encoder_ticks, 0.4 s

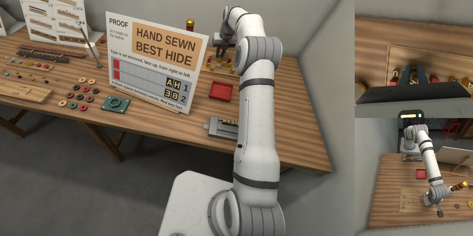R joints -12 54 49 1 65 -1, 805 166 29, 20 5 -98, 23 -97 0, 18. Torso joints 362. Base. Camera -8 170 541, 54 16 -83, 29 -96 0
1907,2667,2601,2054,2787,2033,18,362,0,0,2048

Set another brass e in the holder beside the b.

1907,2662,2589,2054,2804,2033,10,362,0,0,2048
